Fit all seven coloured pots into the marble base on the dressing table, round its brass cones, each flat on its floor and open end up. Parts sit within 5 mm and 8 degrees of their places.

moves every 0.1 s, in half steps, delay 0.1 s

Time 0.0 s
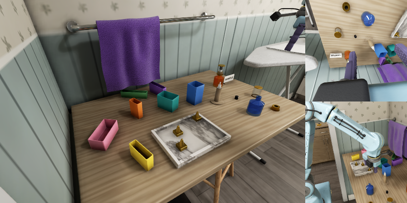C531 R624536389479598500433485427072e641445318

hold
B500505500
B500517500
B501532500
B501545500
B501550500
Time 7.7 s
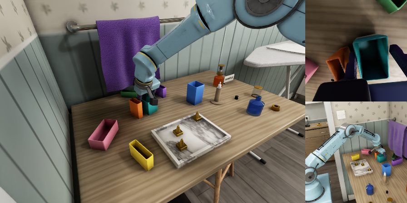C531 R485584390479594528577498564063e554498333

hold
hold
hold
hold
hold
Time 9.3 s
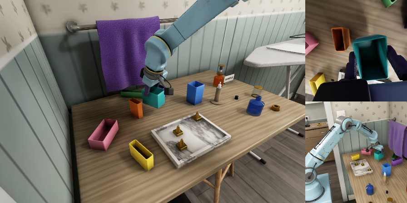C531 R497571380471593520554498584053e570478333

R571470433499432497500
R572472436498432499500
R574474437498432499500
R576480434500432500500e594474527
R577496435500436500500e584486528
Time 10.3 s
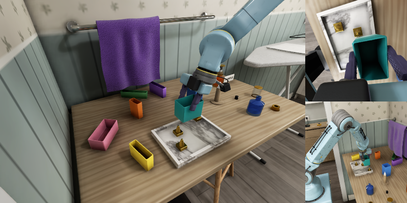C531 R530573351470594486456499590053e604468345

R504522498
R500508500
hold
hold
hold
R501504503
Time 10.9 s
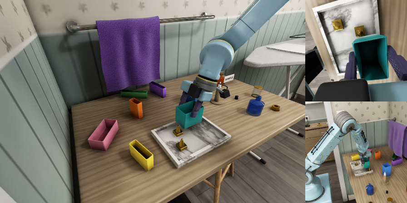C531 R530577351470594486455499589053e602471347

R501508503498500499500
R501510503
R501510503
R502512501
R500512500
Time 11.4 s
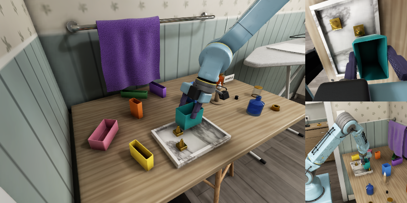C531 R531580351470594485455500589053e602473349

R500510500
R500510500
R500510500
R500510500
R500506500
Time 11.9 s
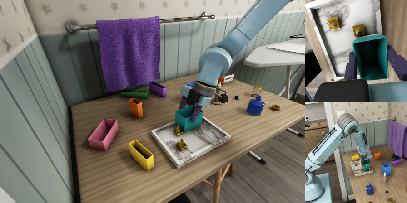C531 R531583351470594485455500589053e600474350

hold
R500500500
hold
R500500500499500502510
R501500498500500500507
R502500497
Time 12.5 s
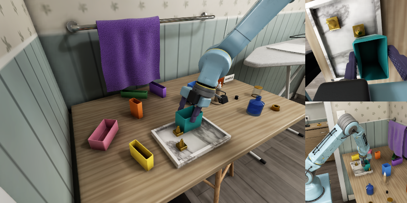C531 R531583351470594485455500589062e600475350

R502500497500500500500
hold
hold
hold
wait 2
R499474502
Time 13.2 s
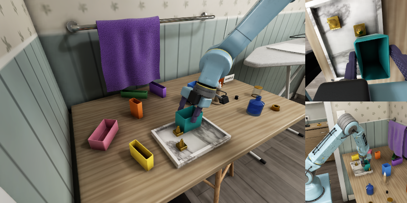C531 R531583351470594485455500589060e601474350

R495444504500502500512
R484426518502508501500
R468430537504518500500
R448454562505532503500
R433482583506546506500
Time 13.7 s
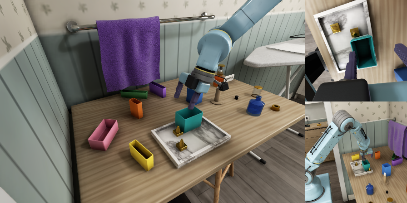C531 R527570355469594489462498592072e604468345

R425508595506556509500
R423522596507562511500
R424530594507564516500
R423532598506564520500
R424530597506562525500
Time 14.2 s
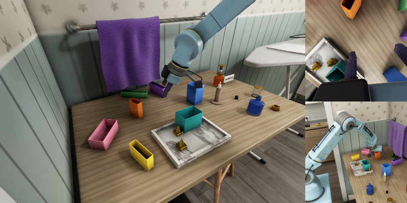C531 R506572382459590516519491598072e581477343

R428530592505556526500
R435530582504546524500
R446532570502536520500
R461528551501524514500
R475526534502516508500
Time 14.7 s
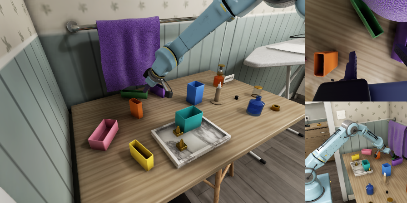C531 R489578402453581536557497582072e567491343

R488516516
hold
hold
hold
R489520510
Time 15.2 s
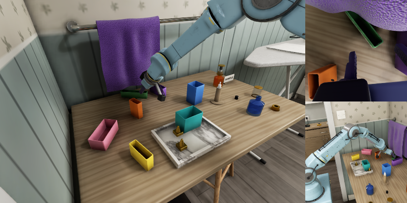C531 R486582407453579540563498578072e563496343

R478538521
R473548521
R478540517499500502488
R482524506
R489510495500502500477
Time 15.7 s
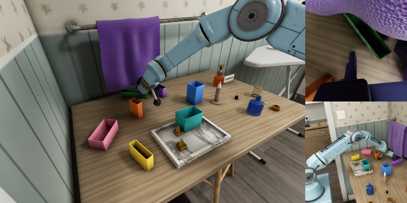C531 R481590411452579540562498578071e559507346

R488500485
R489500484500500500489
R491500488
R491500488
R493500493
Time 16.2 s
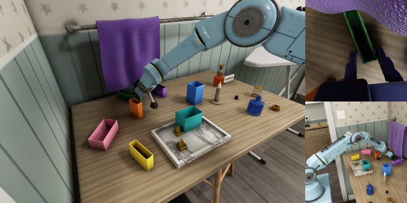C531 R478591408452579540563499578037e556509343

hold
hold
R502500501500500500491
hold
hold
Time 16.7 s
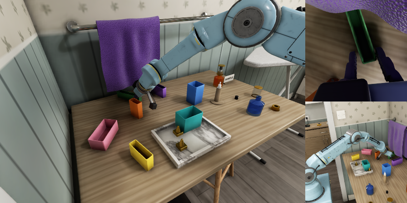C531 R477591407452579540563499578030e556509343

hold
R500500500500500500490
hold
hold
hold
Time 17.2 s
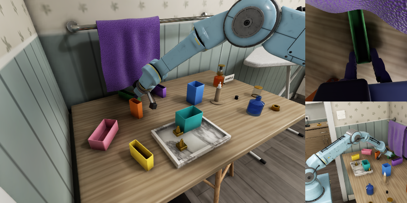C531 R477591407452578540563499578026e556509343

hold
R500500500500500500490
hold
hold
R518484485500494500500
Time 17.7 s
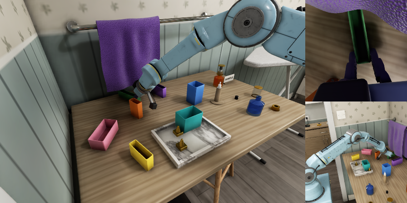C531 R477591407452578540563499578025e556509343

R540468473498486499500
R561460462494478494500
R570470454490474489500
R582470447488472488500
R587464446490470489500
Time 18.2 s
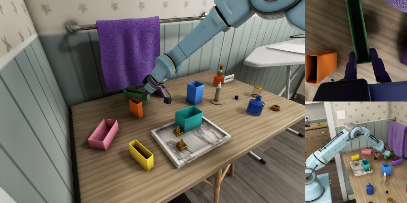C531 R491584398451583528549500587025e568495347

R593458444495468497500
R599450441500468504500
R602446433506466509500
R597450426507464511500
R591458413505460510500
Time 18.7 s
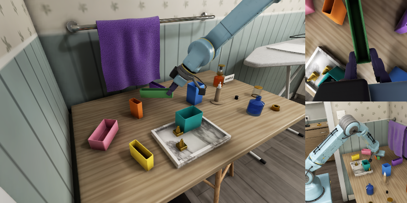C531 R517572382445583512522500598025e598477351

R584468401502452508500
R577480390500448507500
R574494386500446507500
R571512384499446509500
R564532391496450510500
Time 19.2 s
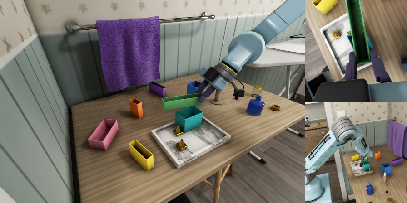C531 R539567354439579488478498597025e629473354

R548556414496462507500
R532572440498476499500
R514566469501488494500
R506552487504498490500
R501528498
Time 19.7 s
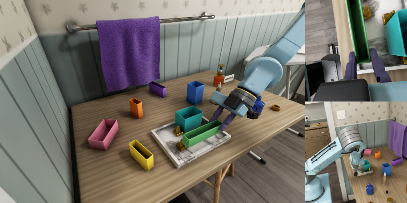C531 R548584337445579472455500589025e631483362

hold
hold
hold
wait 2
R498502499
R498506499498500499500
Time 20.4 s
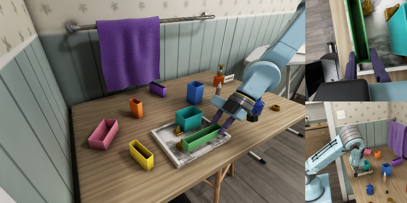C531 R548585337445579473455499589025e629483362

R500510500
R502512501
R500512500
R500512500
R500510500
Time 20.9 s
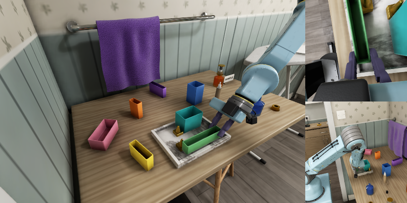C531 R548588337446579472455500589025e627485363

R500510500
R500512500
R500510500
R500504500
R500502500
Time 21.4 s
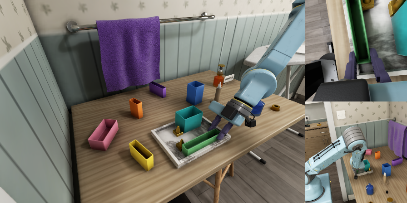C531 R548591337446579472455500589025e625486364

hold
hold
R501500498498500499510
R502500497498500499507
hold
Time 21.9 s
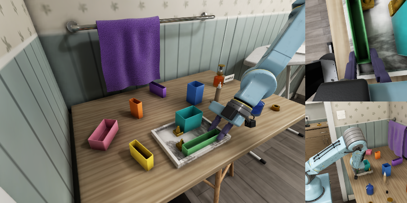C531 R548591336446579472455501589028e626487365

hold
hold
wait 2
R500474500
R498446503500502500506
R491426518500506496500
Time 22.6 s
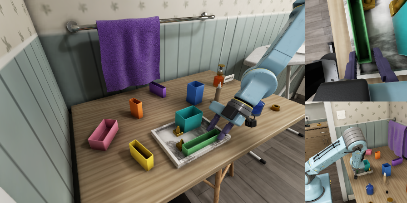C531 R548587336446579472455501589033e629483362

R478422540498514492500
R464434567495526485500
R453458588495534481500
R446480600496542479500
R444496607497548477500
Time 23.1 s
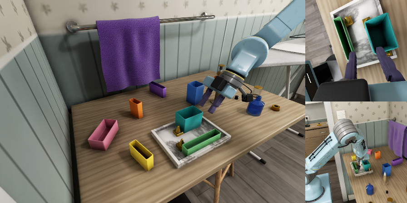C531 R541571350450584480473507596039e629475356

R444504607497552477500
R444504611498556480500
R445504609502558482500
R447506610503558483500
R444506611506558487500
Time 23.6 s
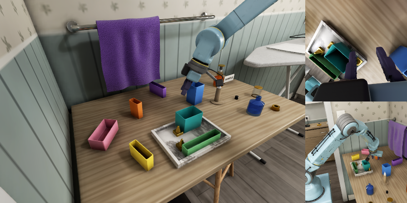C531 R527571379462592500523510597039e605474351

R446506612506556490500
R446508608507554493500e415558504
R447514606508550495500
R454522594508540498500
R464528574508530498500
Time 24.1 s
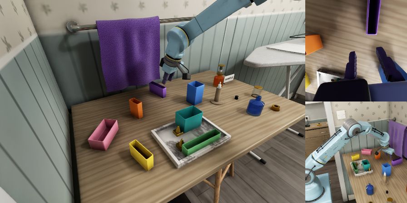C531 R510572411476594522570501571039e578491352

R476534551505520499500
R487536529503510499500
R497524512503504499500
hold
R500500500
